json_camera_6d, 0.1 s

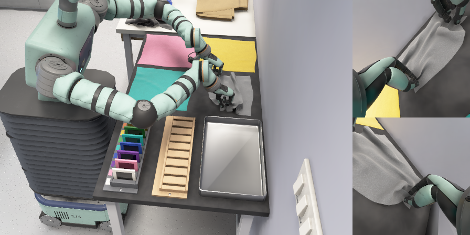R 185 -46 1427, 1 72 70, 100 -1 0, 0, tips 13 33 104, 14 46 104, 5 37 53. L 161 -169 1554, 0 72 69, -99 -7 8, 0, tips 13 -30 104, 14 -43 104, 5 -38 52. Base. Camera 973, 0 -72 -70
{"right": {"position": [0.185, -0.046, 1.427], "rotation": [-0.004, -0.698, 0.716, 1.000, -0.006, -0.001], "gripper": 0.000, "thumb": [0.013, 0.033, 0.104], "index": [0.014, 0.046, 0.104], "middle": [0.005, 0.037, 0.053]}, "left": {"position": [0.161, -0.169, 1.554], "rotation": [-0.109, 0.689, -0.716, -0.994, -0.075, 0.079], "gripper": 0.000, "thumb": [0.013, -0.030, 0.104], "index": [0.014, -0.043, 0.104], "middle": [0.005, -0.038, 0.052]}, "base": [0.000, 0.000, 0.000]}

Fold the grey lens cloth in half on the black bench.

{"right": {"position": [0.185, -0.045, 1.428], "rotation": [-0.003, -0.698, 0.716, 1.000, -0.005, 0.000], "gripper": 0.000, "thumb": [0.014, 0.042, 0.100], "index": [0.015, 0.038, 0.101], "middle": [0.005, 0.038, 0.053]}, "left": {"position": [0.162, -0.168, 1.555], "rotation": [-0.109, 0.690, -0.716, -0.994, -0.074, 0.079], "gripper": 0.001, "thumb": [0.014, -0.039, 0.101], "index": [0.015, -0.038, 0.102], "middle": [0.005, -0.037, 0.053]}, "base": [0.000, 0.000, 0.000]}
